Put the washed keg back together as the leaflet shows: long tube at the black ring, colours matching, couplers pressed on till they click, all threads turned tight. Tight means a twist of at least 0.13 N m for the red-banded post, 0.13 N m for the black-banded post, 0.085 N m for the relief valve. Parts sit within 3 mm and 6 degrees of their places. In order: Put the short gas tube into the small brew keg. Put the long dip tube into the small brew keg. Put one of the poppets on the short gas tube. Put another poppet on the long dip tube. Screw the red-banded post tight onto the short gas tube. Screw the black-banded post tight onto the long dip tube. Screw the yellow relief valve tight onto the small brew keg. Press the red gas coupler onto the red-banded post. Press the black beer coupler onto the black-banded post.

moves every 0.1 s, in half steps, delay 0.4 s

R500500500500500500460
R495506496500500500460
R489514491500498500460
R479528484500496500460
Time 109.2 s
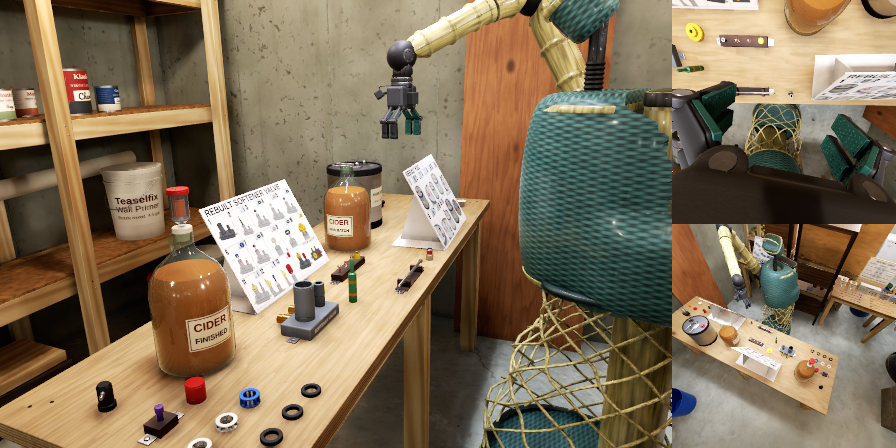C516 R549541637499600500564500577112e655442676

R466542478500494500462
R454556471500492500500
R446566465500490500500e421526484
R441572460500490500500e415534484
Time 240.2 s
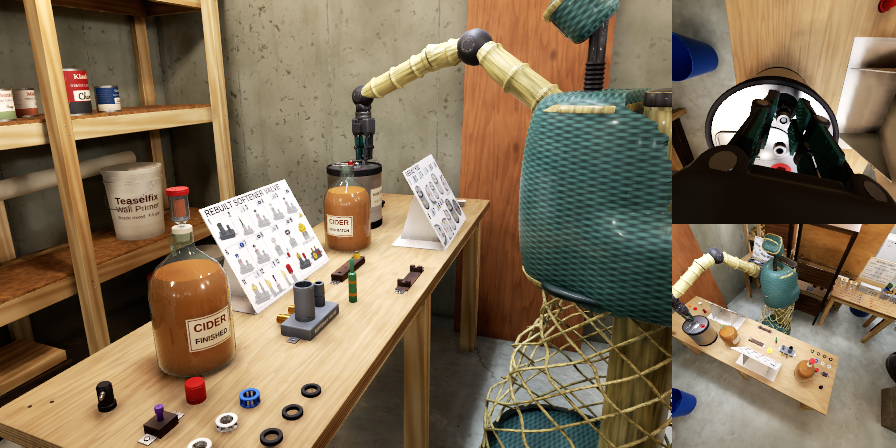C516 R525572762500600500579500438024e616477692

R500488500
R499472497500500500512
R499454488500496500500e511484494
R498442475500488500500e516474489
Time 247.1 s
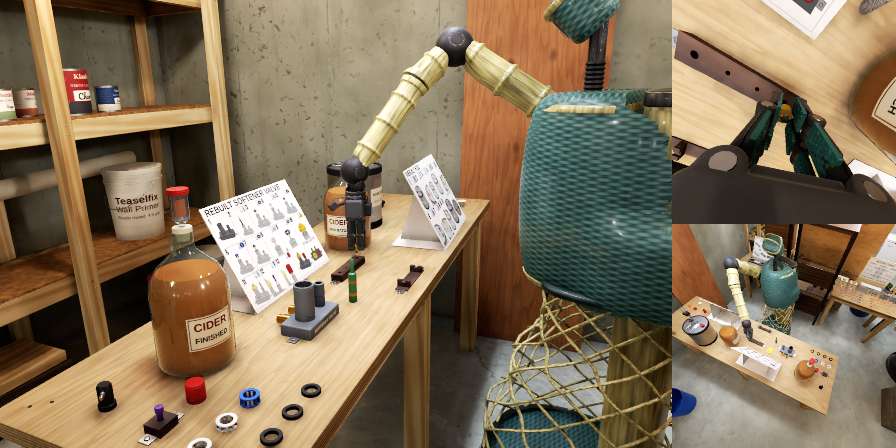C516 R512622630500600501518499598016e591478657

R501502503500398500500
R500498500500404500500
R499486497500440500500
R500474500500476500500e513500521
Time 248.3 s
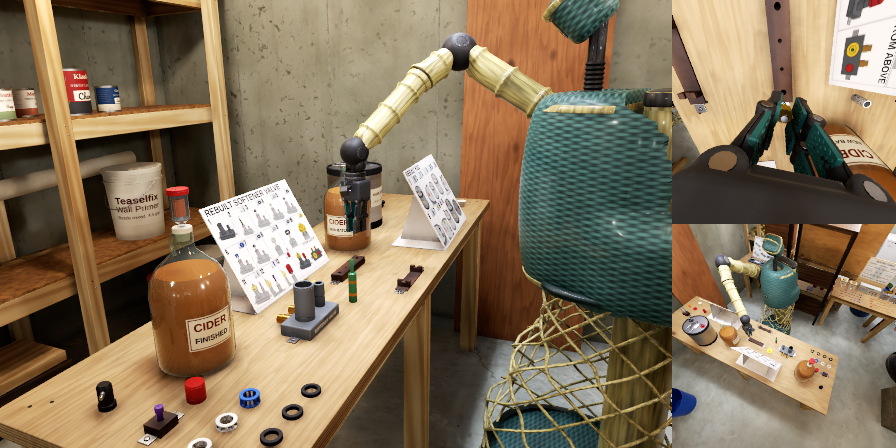C516 R513606630500600501427499568016e599481676

R528426550499464497500e559488550
R534434557500466500500e561490554
R539444566500466500500e563496555
R541452571501464498500e565502555
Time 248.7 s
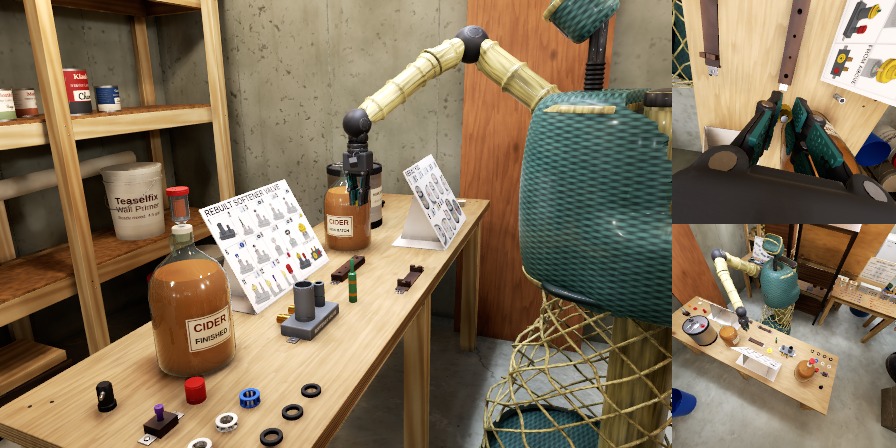C516 R516585636500600500411499545016e610476685

R542462573501464498500e565508555
R543468576501464498500e566512554
R541468580501464498500e565514551
R537470583501464498500e561518549
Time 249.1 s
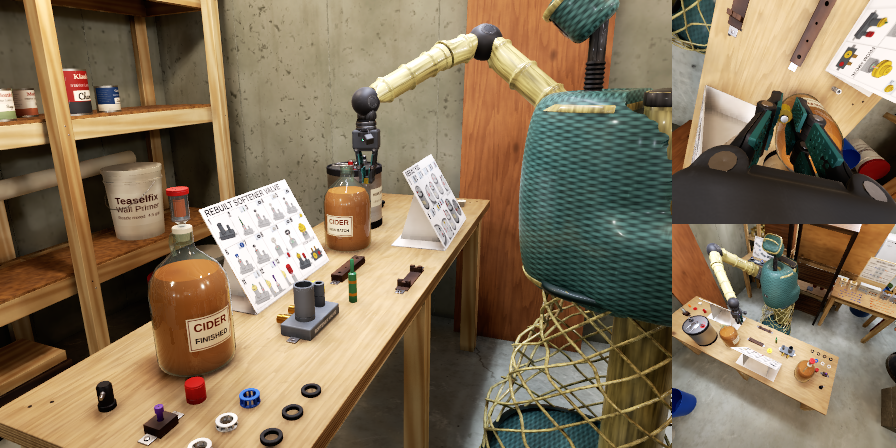C516 R522573647499600500403499523016e624473696

R530472584501466498500
R524476588501466498500
R514478590500464500500
R507480593500464500500e532532536
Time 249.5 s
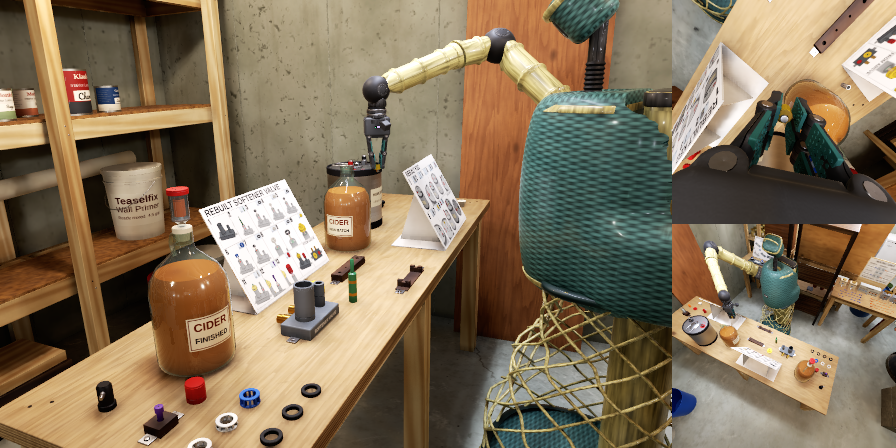C516 R532564664500600501400500495016e639476709

R498484593501464498500e519534531
R490486592501464498500e509532524
R480488589500466500500
R472492591502466501500
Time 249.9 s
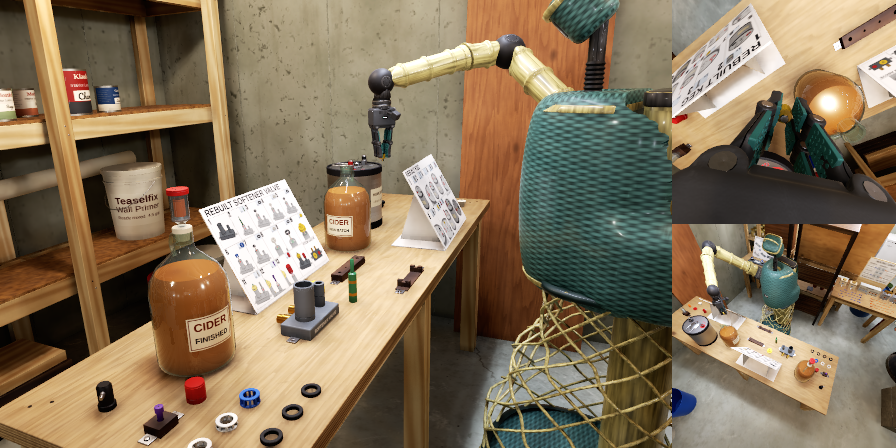C516 R538558687500600500407500464016e651481718

R467496588502464501500
R463498587502464501500e472532509
R460498585502464501500e466536507
R459502587502464501500e462534502
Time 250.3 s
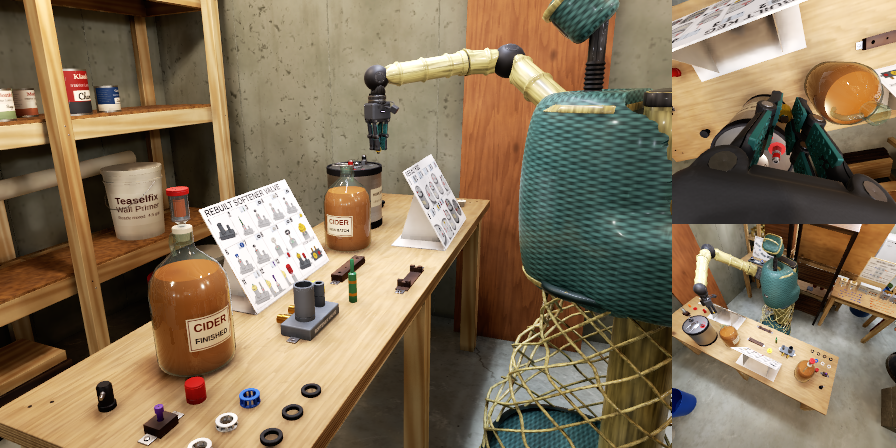C516 R535555705501600500418500443016e654488724

R458508584502464501500e457532498
R459514580502466501500e455534497
R466524566502470501500
R474532548502474501500
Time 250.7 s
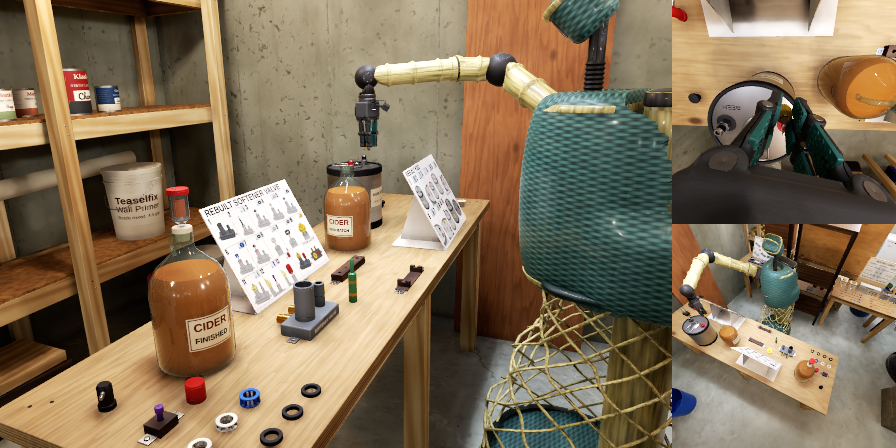C516 R528554725501600500437500422016e648495726

R487532525502484501500
R495526506
R499516497502498501500
hold
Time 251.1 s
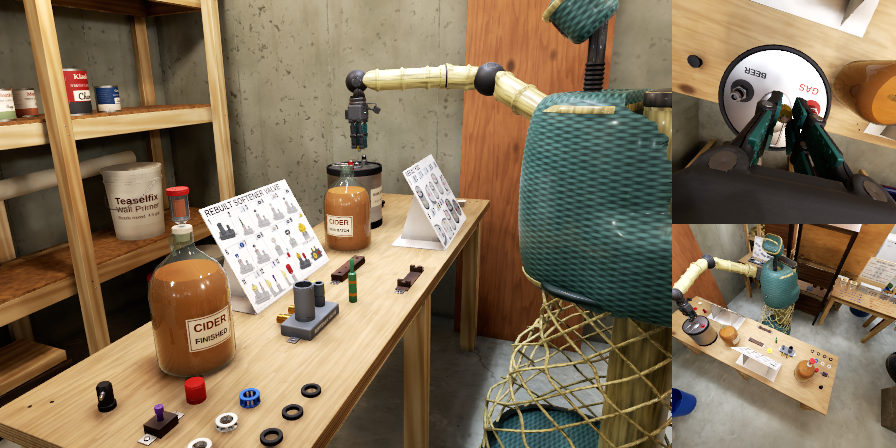C516 R519559744501600500461500408016e638503726

hold
hold
hold
hold
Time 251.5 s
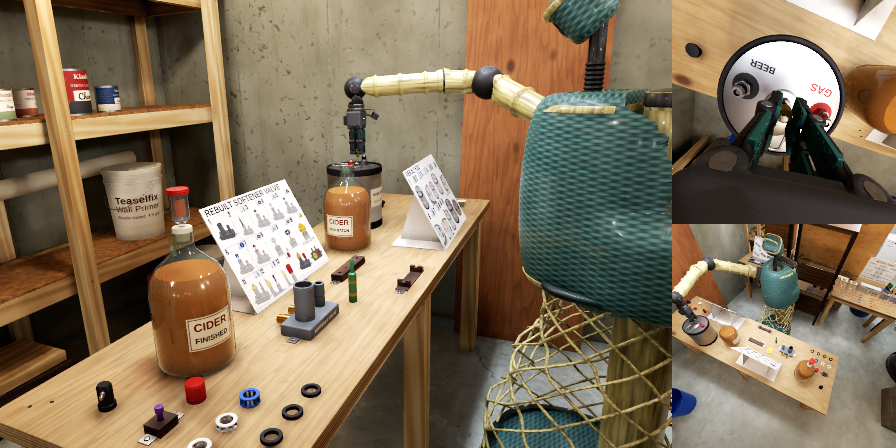C516 R518563746501600501466501406016e636506726

R498498499
hold
R499498497
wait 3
R496514500
R492526503499500502500
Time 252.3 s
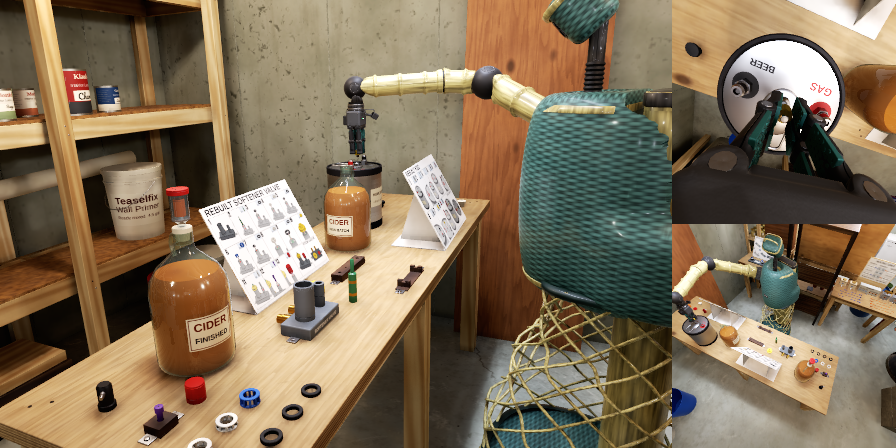C516 R518563746500600500466501406016e636506726

R495524502
R500514500
R501508498
R500506500
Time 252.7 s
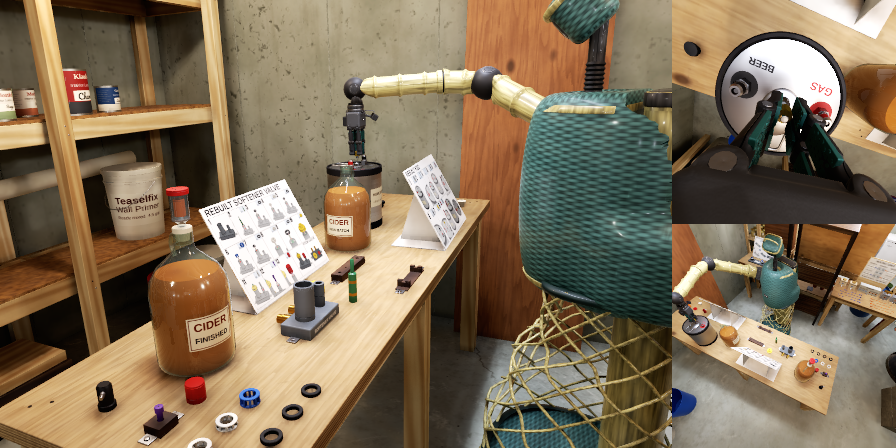C516 R517565746500600500466500406016e636506726

R500508500e500508504
R500508500e500510504
R501506498
R501504498
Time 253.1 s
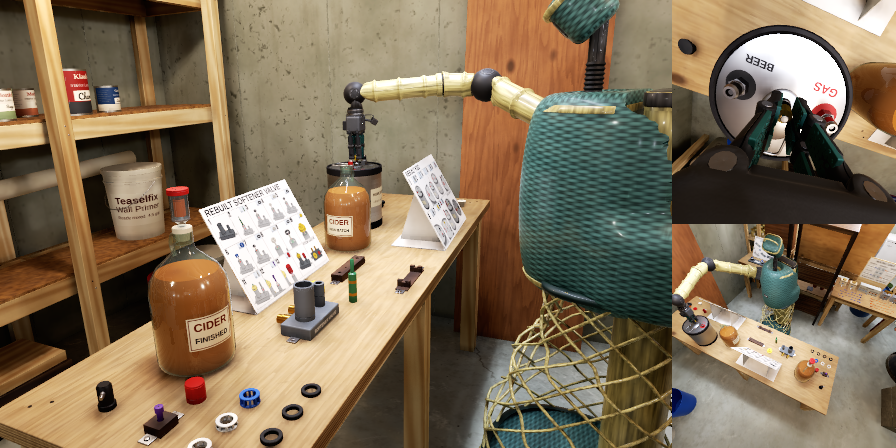C516 R517568746500600500466500406016e636508727

hold
hold
R500504500500544500500
R500504500500586500500e496486494
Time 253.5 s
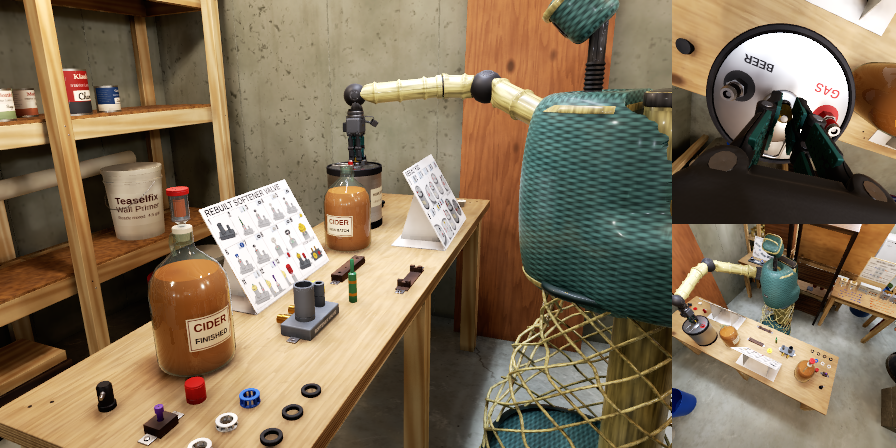C516 R517570746499600500466500406016e636510727

R498504499501600498500
R498504499501602498500e494482489
R500504500500602500500
R500504500500602500500e495482491
R500504500501602498500
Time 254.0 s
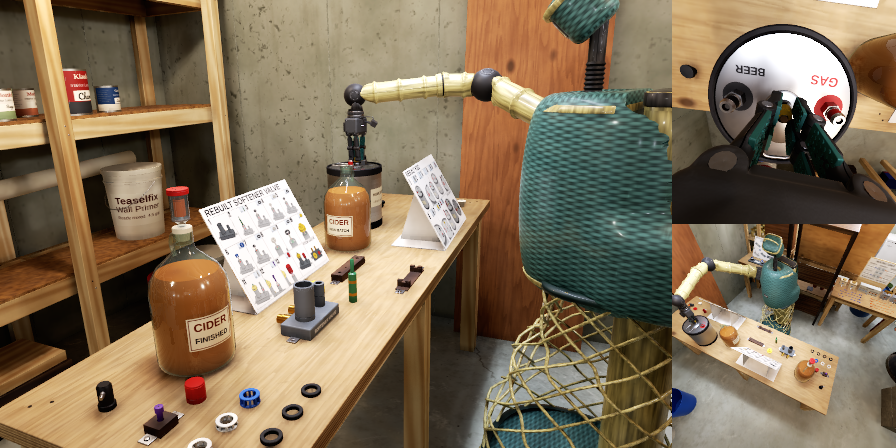C516 R517570746499600500438499422016e636508727

R500504500501602498500e493480486
R500504500501602498500
R500504500501602498500e491480485
R498502499501600498500
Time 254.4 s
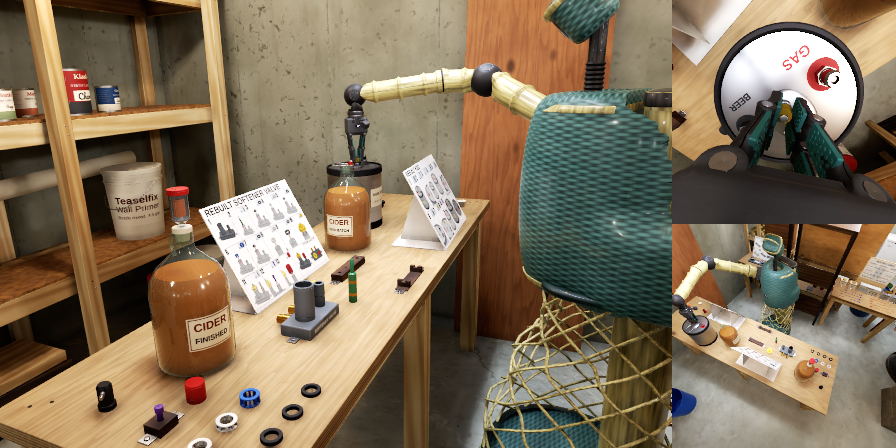C516 R517570746499600500402499479016e635503724

R500502500501600498500e490478483
R500502500501602498500
R500502500501602498500e488478482
R500502500501600498500
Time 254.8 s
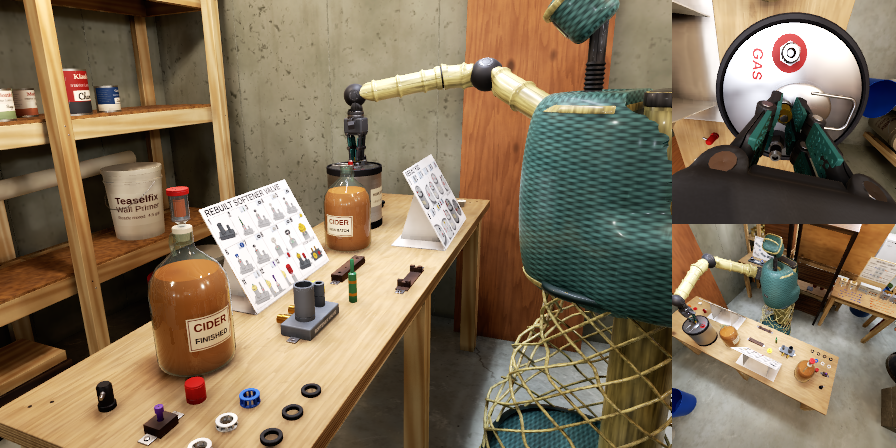C516 R517570746499600500422500562016e634499721

R500502500501600498500
R500502500501602498500e486478476
R500502500501602498500
R500502500501600498500
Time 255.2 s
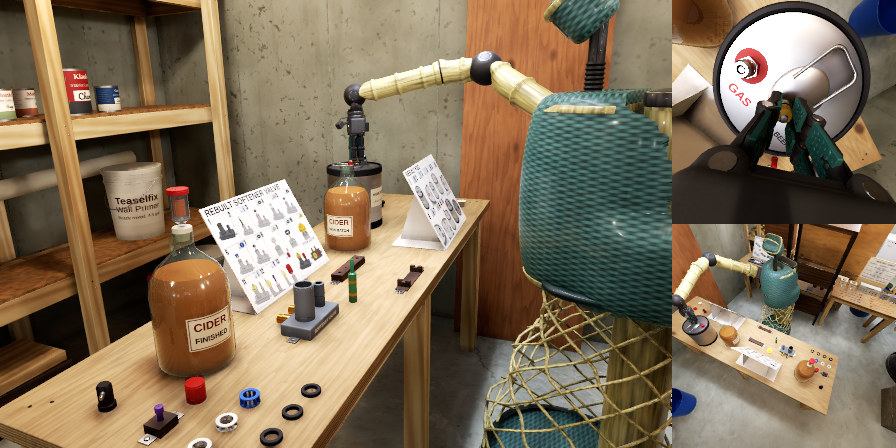C516 R517570746500600500488500599016e632493717

R500502500501600498500e485478476
R500502500501602498500
R500502500501602498500
R500502500501600498500e481480469
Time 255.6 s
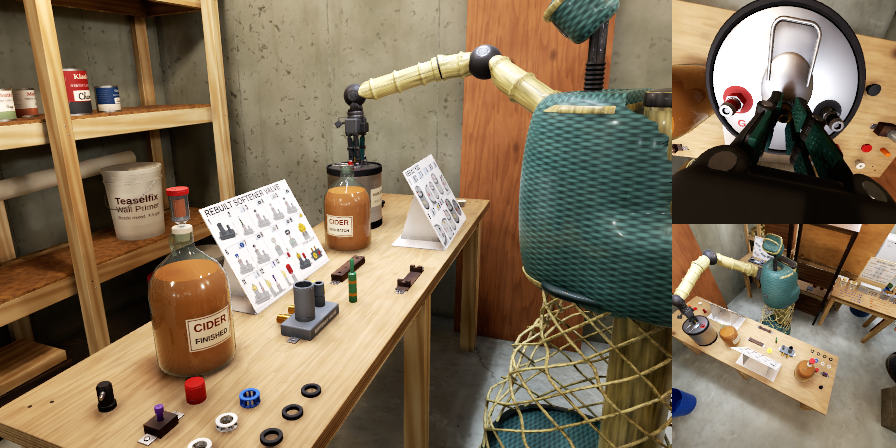C516 R517570746500600500561501579016e629488712

R500502500501600498500
R500502500501600498500e478482466
R500502500501602498500
R500502500501602498500
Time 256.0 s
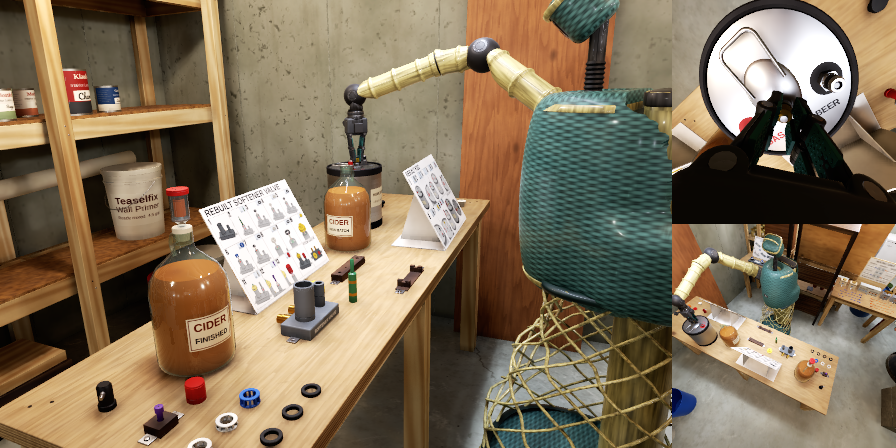C516 R517570746499600499599501513016e626482706

R500500500501600498500e475484463
R500500500501600498500
R500500500501600498500
R500500500501602498500e472490461
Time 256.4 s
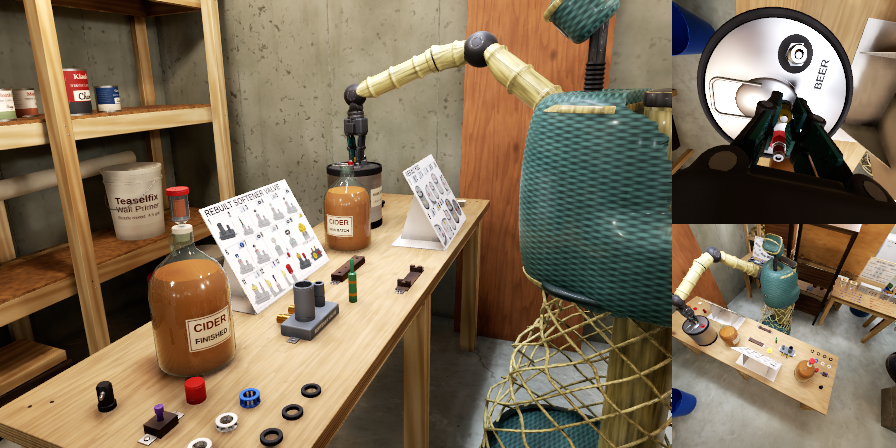C516 R517570746499600499579500439016e622478699

R500500500501594498510
R502500501501556498500
R500500500501518498500
hold
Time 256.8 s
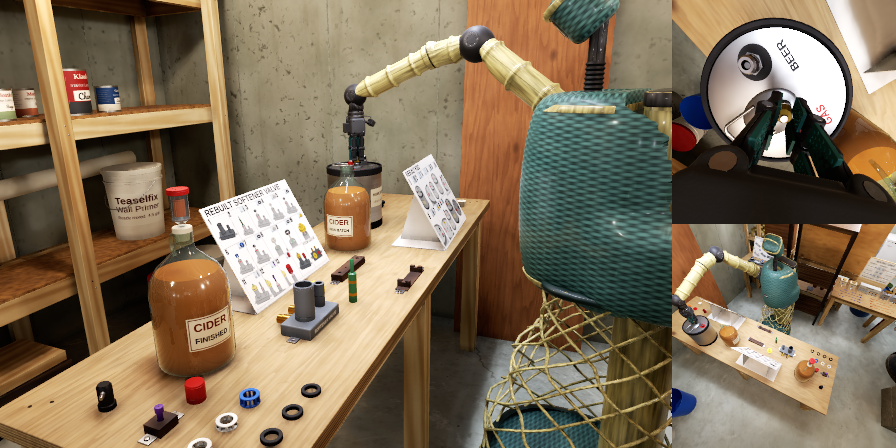C516 R517570746499600499514500401016e616475690

R501500498500492500500
R501500498500456500500
R500498500500418500500e526508536
R500500500500402500500
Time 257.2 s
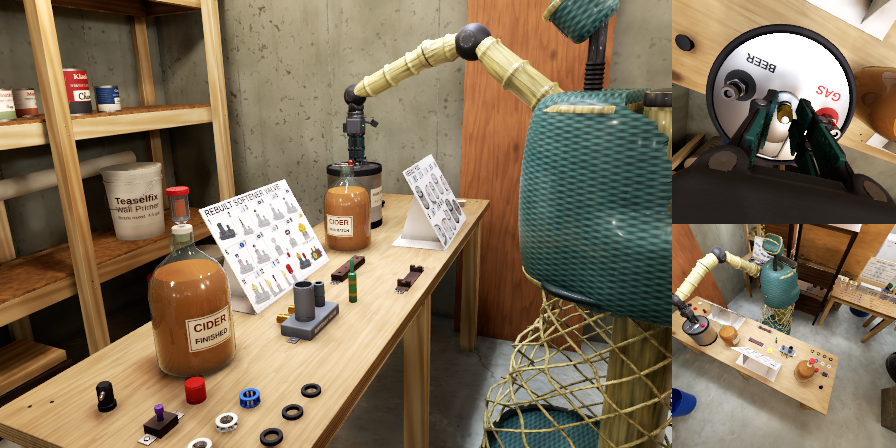C516 R517570747500600500469500405026e612474685

R500500500500400500500
R499498497498400499500e527516543
R499498497498398499500
R501500503499400502500
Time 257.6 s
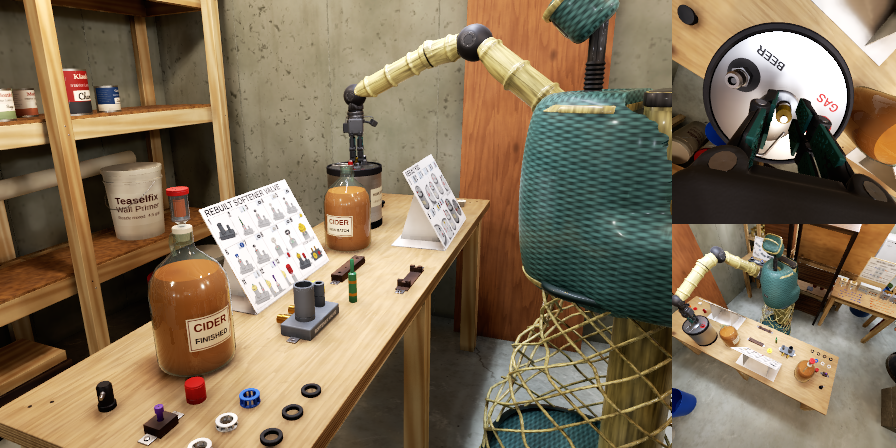C516 R517570746500600500492500400026e615474688

R500502500499400502500e524520539
R499500497498398499500
R500498500498398499500
R500500500500400500500e520524533
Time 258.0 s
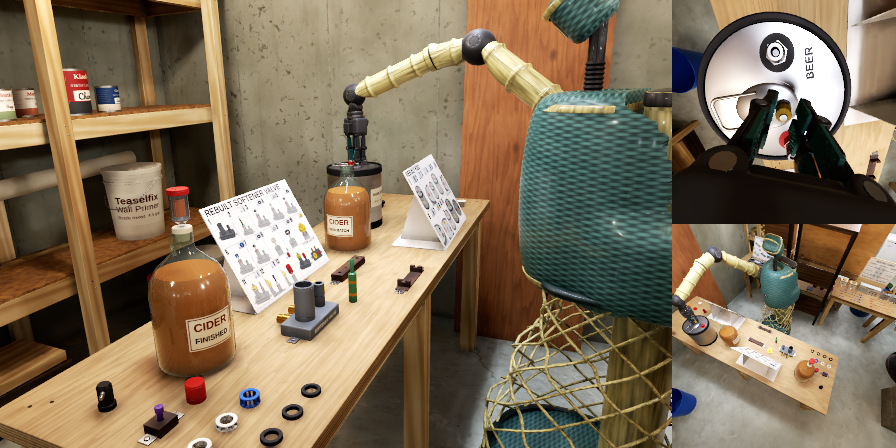C516 R517570746500600500572500430026e620477697

R501500498500400500500
R500500500499400502500
R498500499498400499500e516526529
R499500497498400499500
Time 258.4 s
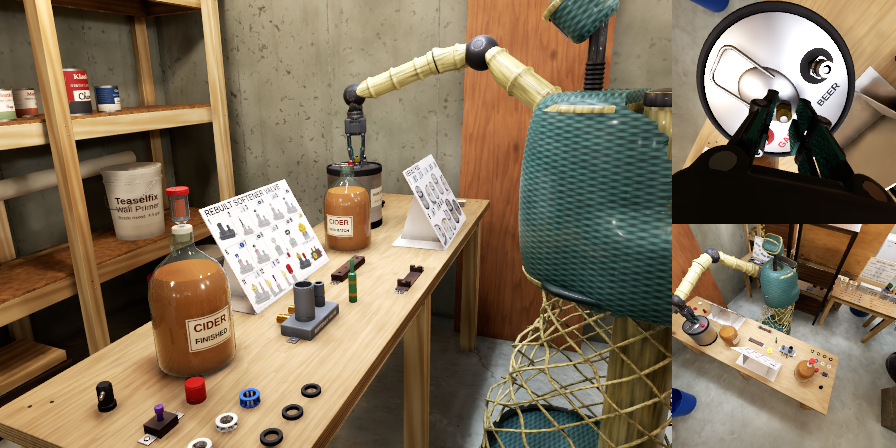C516 R517570746500600500600500501026e625482705

R500500500500400500500
R500500500500398500500e514526524
R499498497500398500500
R500500500500400500500
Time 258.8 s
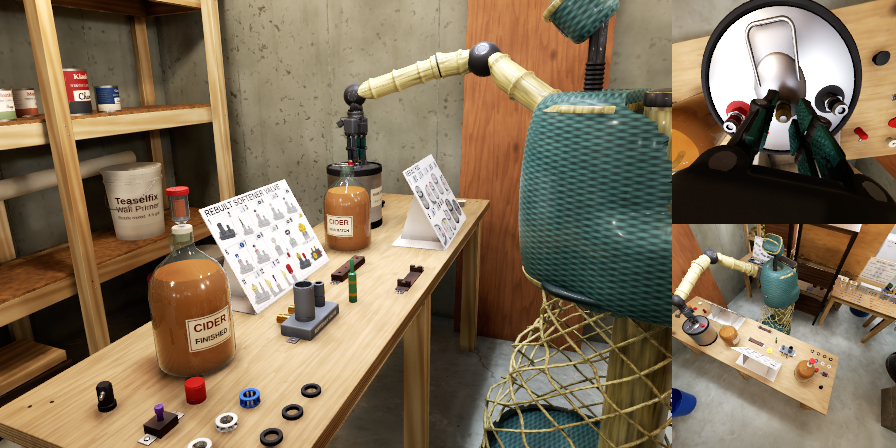C516 R517570746500600500571500571026e629487711

R501500498498400499500e510528522
R501498498498400499500
R500500500499400502500
R498500499499398502500e508524517
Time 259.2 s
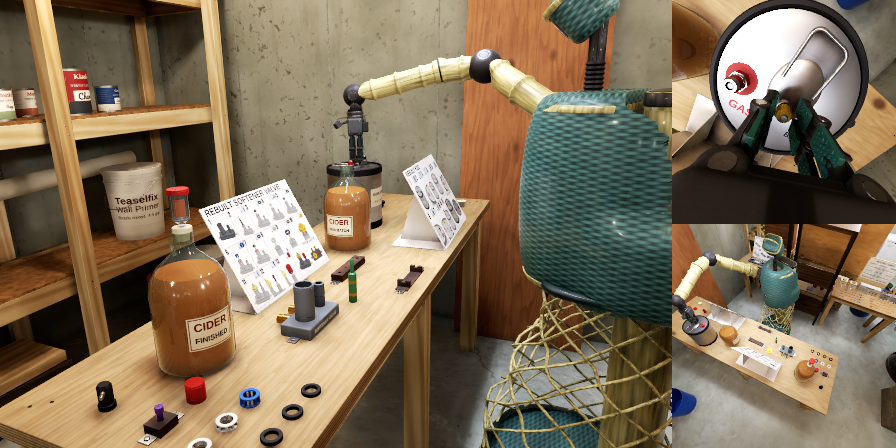C516 R517570746500600501500499600026e631493717

R499498497500398500500
R500500500500400500500e504524515
R500500500500400500500
R500500500500398500500e505522513
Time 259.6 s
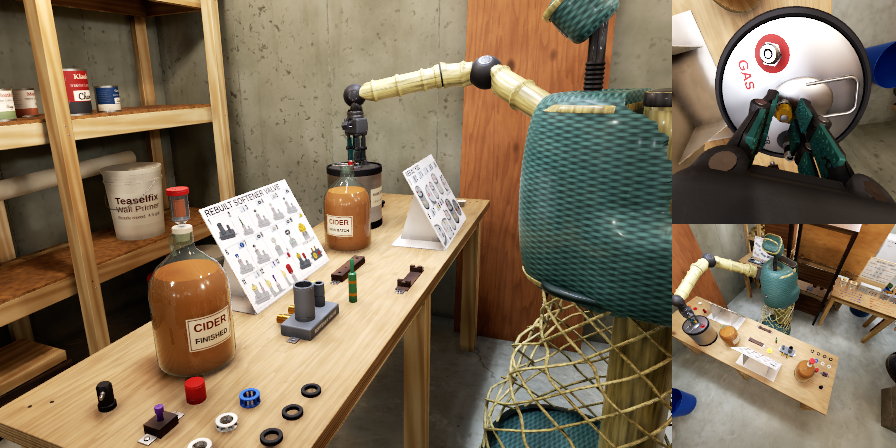C516 R517570747500600500430500571026e634498721

R499500497500398500500
R500500500498400499500e504522511
R501500498498400499500
R500500500500400500500e502520510
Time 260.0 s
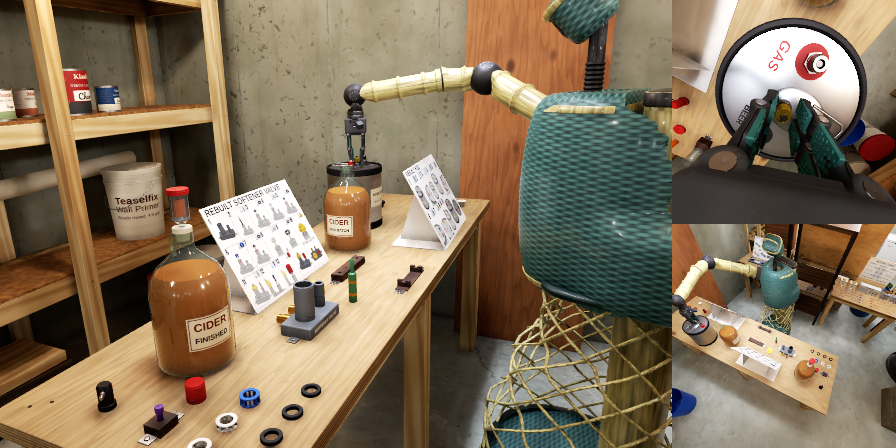C516 R517570747500600500400500501026e635503724

R499498497500406500500
R499500497500442500500
R500500500500480500500
hold
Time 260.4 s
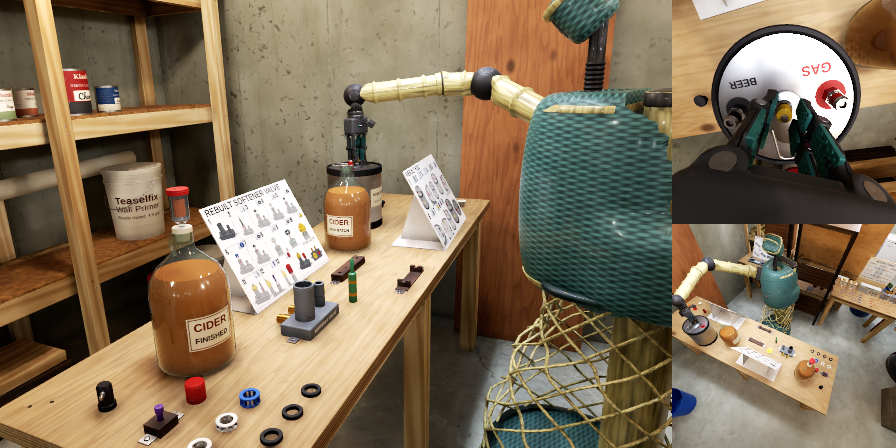C516 R517570747500600500428500430026e635507726

hold
R499500497500502500486
hold
hold
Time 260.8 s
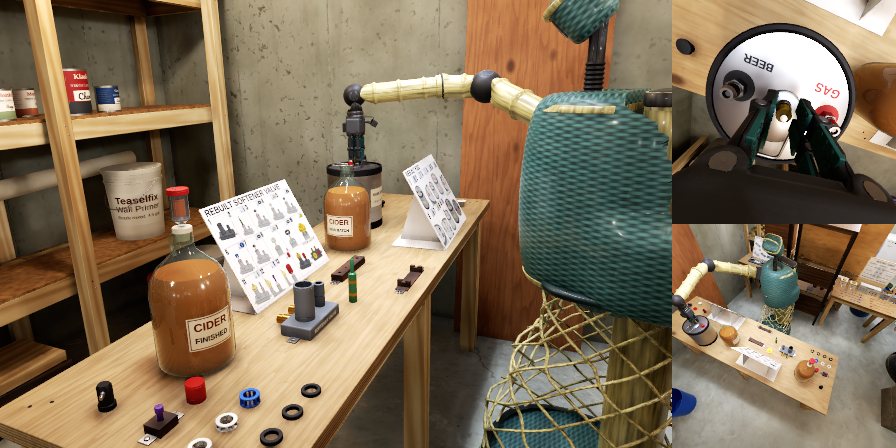C516 R517570746500600500466500406026e636509727

hold
R500498500500506500500
R500498500500542500495e500498500
R500498500500582500500
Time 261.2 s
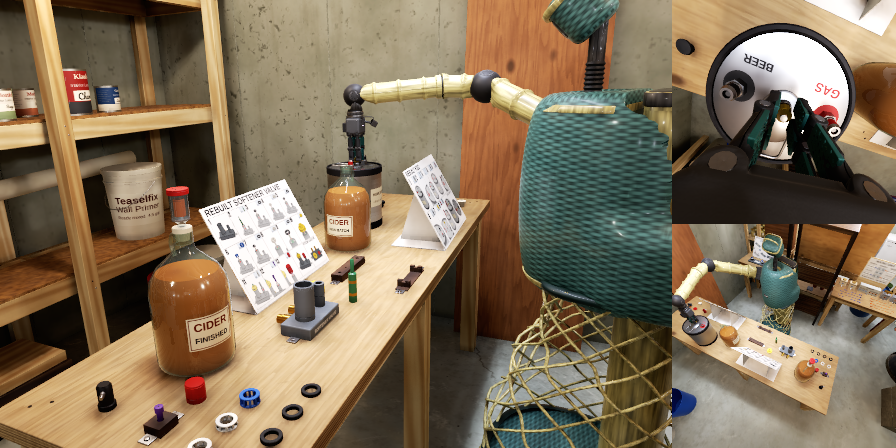C516 R517570746500600500466500406020e636509727

R500498500502598501500
R501498498502602501500e497482492
R500498500500602500500
R500498500501600498500
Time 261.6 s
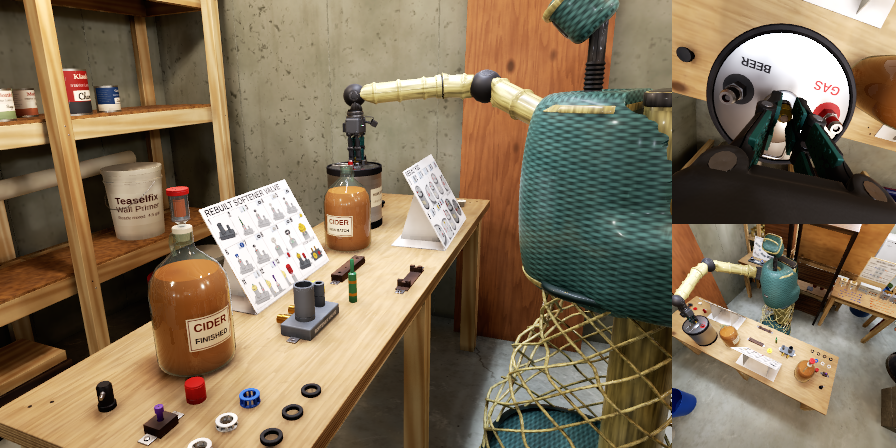C516 R517570746500600500460500408016e636509727

R498500499501600498500e495480487
R498498499503602499500
R500498500503602499500e495478487
R500500500500600500500
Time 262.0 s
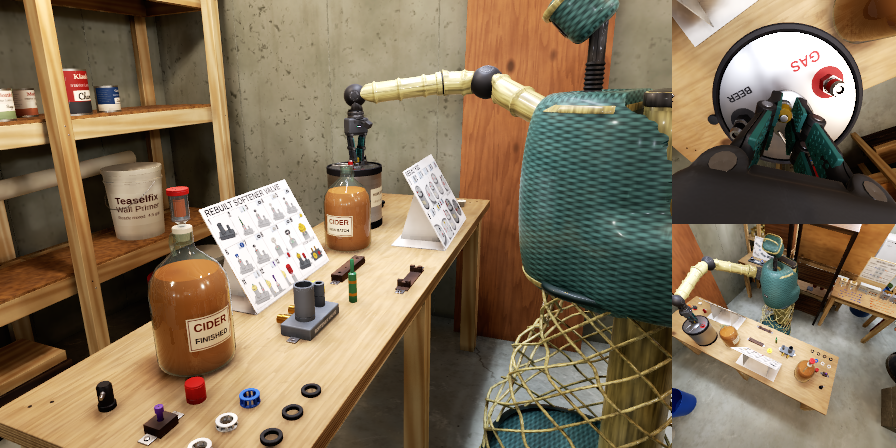C516 R517570746499600500405499470016e635505725

R500500500500600500500
R500500500501602498500e488478482
R500500500501602498500
R500500500503600499500e491476481
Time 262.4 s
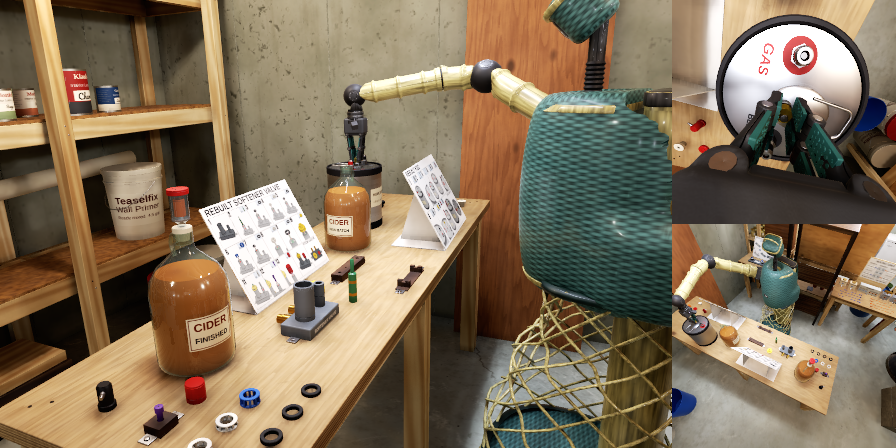C516 R517570746500600500407500537016e634500722

R500500500503600499500
R500500500501602498500
R500500500501602498500e488478477
R500500500503600499500
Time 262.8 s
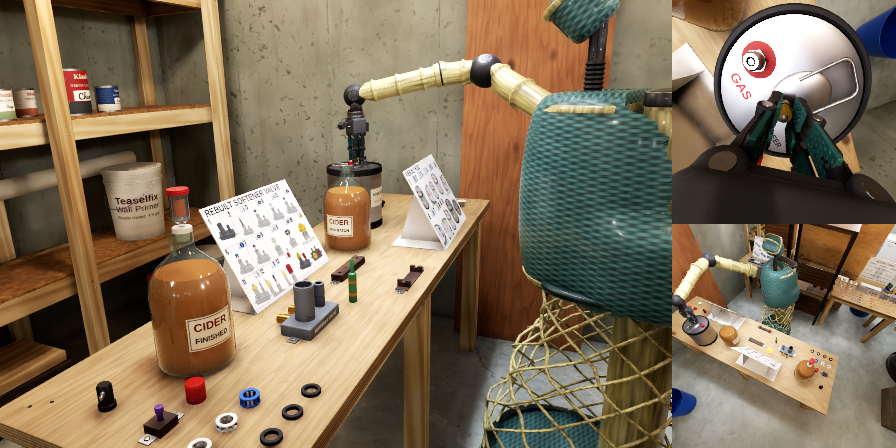C516 R517570746500600500460500592016e633495719

R500500500503600499500e486476476
R500500500501602498500
R500498500500602500500
R500498500503600499500e483476468
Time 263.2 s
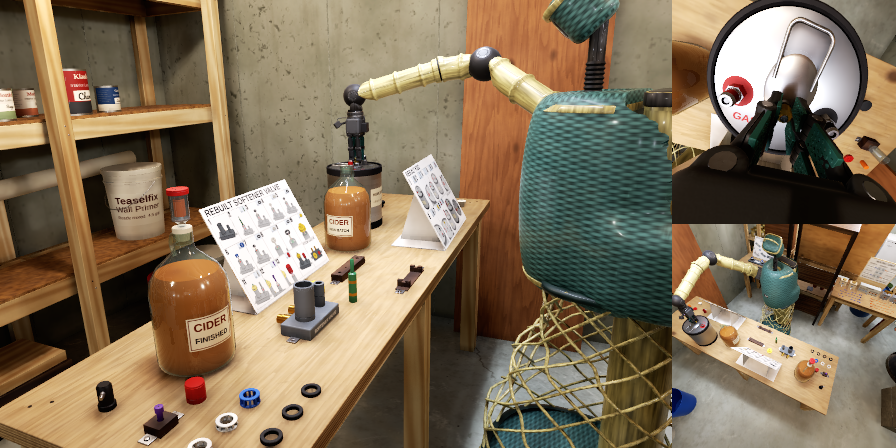C516 R517570746500600500545500589016e630490714

R500498500501600498500
R500498500501600498500
R500498500503602499500e479476464
R500498500503602499500
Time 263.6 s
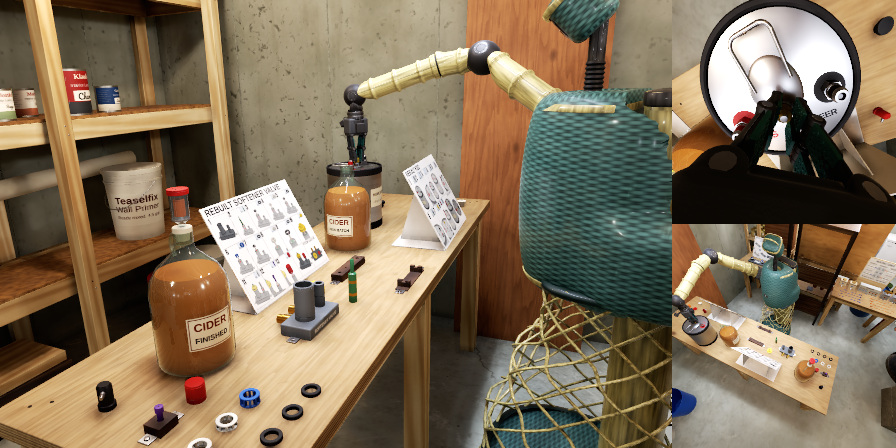C516 R517570746500600499595501532016e627484708

R500498500501600498500
R500498500501600498500e475484463
R500498500503600499500
R500498500501602498500e474486460
